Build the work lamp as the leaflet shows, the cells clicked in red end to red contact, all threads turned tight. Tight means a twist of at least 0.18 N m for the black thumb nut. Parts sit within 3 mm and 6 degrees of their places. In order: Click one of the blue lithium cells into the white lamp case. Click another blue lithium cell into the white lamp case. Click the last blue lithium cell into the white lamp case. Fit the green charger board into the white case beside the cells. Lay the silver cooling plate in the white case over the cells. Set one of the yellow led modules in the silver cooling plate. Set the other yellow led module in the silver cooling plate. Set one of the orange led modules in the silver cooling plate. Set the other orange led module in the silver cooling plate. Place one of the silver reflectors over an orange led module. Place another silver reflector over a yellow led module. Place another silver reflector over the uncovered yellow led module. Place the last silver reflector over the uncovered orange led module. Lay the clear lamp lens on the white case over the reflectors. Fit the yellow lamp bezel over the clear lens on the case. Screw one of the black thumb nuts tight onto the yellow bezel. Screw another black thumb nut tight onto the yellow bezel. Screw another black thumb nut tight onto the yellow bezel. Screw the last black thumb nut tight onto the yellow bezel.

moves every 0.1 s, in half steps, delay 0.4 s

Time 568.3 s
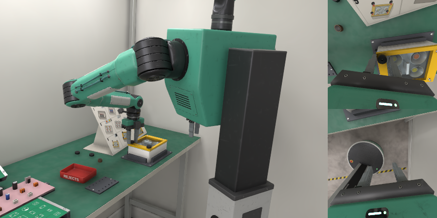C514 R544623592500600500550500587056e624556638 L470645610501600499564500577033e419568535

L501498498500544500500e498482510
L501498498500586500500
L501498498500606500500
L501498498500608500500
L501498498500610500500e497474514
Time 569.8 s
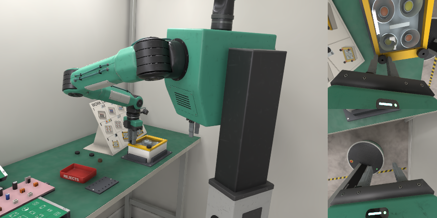C514 R544623592500600500550500587056e624556638 L469645610500600499546500411025e418555541

L501498496498606499500
L501498496498592499500
L501498496497578501500e506490511
L501498496497572501500
L501498496497570501500
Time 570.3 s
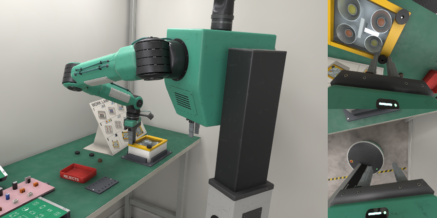C514 R544623592500600500550500587056e624556638 L470645610500600500451500413025e417550543

L501498496497568501500
L501498496499566502500e505488510
L501498498500486500500
hold
hold
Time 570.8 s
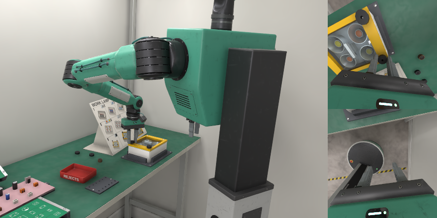C514 R544623592500600500550500587056e624556638 L470645610500600500406500465025e418548544

hold
hold
L500498500501516498500
L500498500501532498500
L501498498502526501500
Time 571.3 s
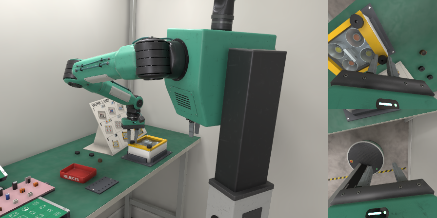C514 R544623592500600500550500587056e624556638 L470645610500600499406500466024e418548544

hold
hold
L501498496500512500500
L501498496500520500500
L501498496500516500500
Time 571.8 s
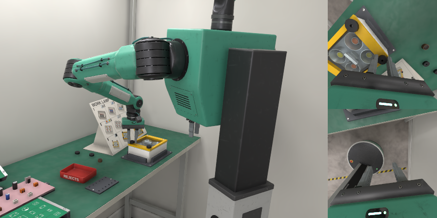C514 R544623592500600500550500587056e624556638 L470645610500600500402500480024e418548544

hold
hold
L501498498500502500510
hold
hold
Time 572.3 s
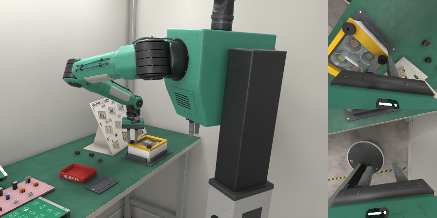C514 R544623592500600500550500587056e624556638 L470645610500600500401500488024e418548544

L499498497
L499494497
L499474497
L501448498500498500500
L501416498500486500500
L499392497500474500508e483444494
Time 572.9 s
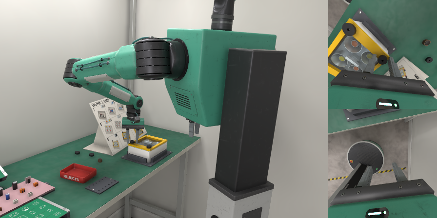C514 R544623592500600500550500587056e624556638 L470645610500600500401500489034e418547544

L499380497500456500500e482434491
L501380498501444498500e485440490
L499382497499436497500e487448489
L492386499498436499500e489448489
L468396500500436500500e485450479
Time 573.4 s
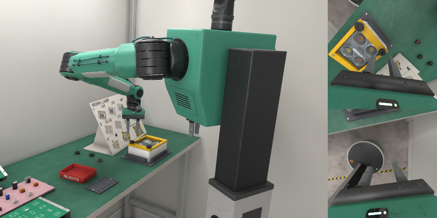C514 R544623592500600500550500587056e624556638 L469629610500600500402500480036e415539543

L442414501500436500500e481462471
L413444503498436499500e478472463
L396476503498436499500
L387492504500436500500
L385498505500436500500
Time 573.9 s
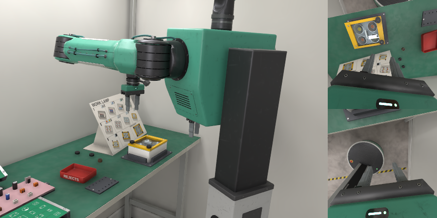C514 R544623592500600500550500587056e624556638 L465597611500600500432500427042e409522536

L387500504500436500500
L387500504500436500500e489502479
L387498504499438502500e493496484
L386496505499438502500
L388498506500442500500
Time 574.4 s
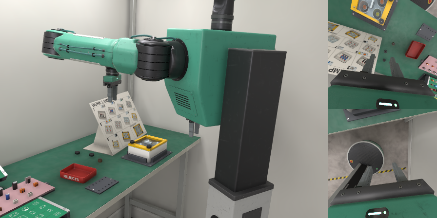C514 R544623592500600500550500587056e624556638 L437592613501600499485499401042e403521526

L393502506502452501500
L407510503501468503500
L427522500499484502500
L457544501e509520516
L480564501e510526519
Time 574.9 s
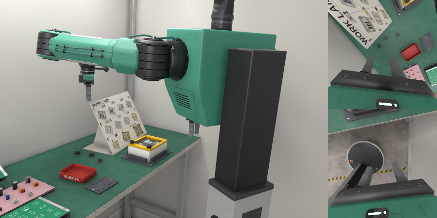C514 R544623592500600500550500587056e624556638 L406592615502600499539499408042e401522522

L496574499501500503500
L501576498
L503576497
L503574499
L503574499
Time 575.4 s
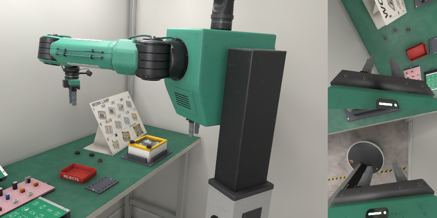C514 R544623592500600500550500587056e624556638 L392603616501600499549499413042e403528525

L503574499e517540524
L501576496e518538520
L503574497e520542525
L503574499
L503574497
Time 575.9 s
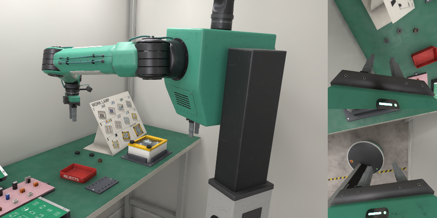C514 R544623592500600500550500587056e624556638 L393624615501600499549499413042e405539528

L511572494
L521568491
L528556489
L527540487
L519520490e507508505
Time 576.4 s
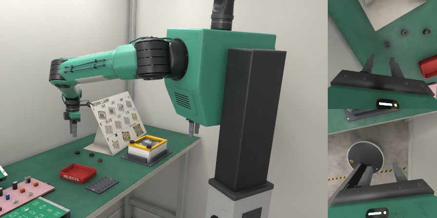C514 R544623592500600500550500587056e624556638 L393644615501600499549499413042e410550532

L508506495
hold
hold
L501514496501498498500
L501530496
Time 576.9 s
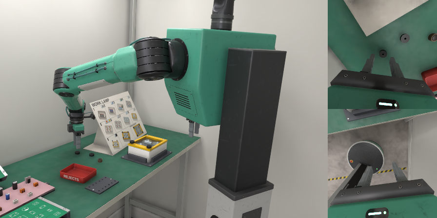C514 R544623592500600500550500587056e624556638 L398656613501600500549499413042e412555532

L502538494
L501534496
L501520496
hold
hold
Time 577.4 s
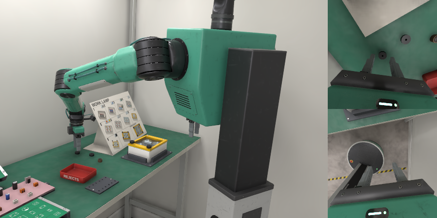C514 R544623592500600500550500587056e624556638 L399659613502600500550499414042e413557533

L501496498500500500460
L501498498500500500460
L503498499500500500470
hold
hold
